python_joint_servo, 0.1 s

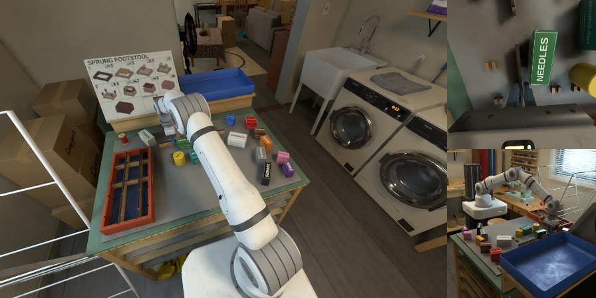R joints -15 59 62 0 58 104, 735 183 42, 0 0 -100, -100 -2 0, 9. Torso joints 544. Base. Camera 0 126 715, 65 -20 -73, -30 -95 0
arm.servo_j([-0.264, 1.033, 1.087, 0.000, 1.017, 1.816])
arm.gripper.move(0.009)
torso.move(0.544)
base.move(0.000, 0.000, 0.000)

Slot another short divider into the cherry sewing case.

arm.servo_j([-0.264, 1.034, 1.086, 0.000, 1.017, 1.819])
arm.gripper.move(0.000)
